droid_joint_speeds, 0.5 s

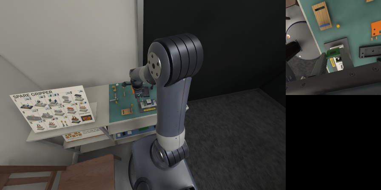R joints -11 26 102 1 52 -79, 433 87 158, 0 0 -100, 100 -1 0, 35. Torso joints 514. Base. Head -13 52. Camera 14 151 732, 60 -15 -79, -23 -97 1

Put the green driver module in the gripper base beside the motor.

[0.27, 0.02, 0.02, 0.00, -0.04, -0.27, 1.00, 0.000, 0.000, 0.000, 0.000, 0.00, 0.00]
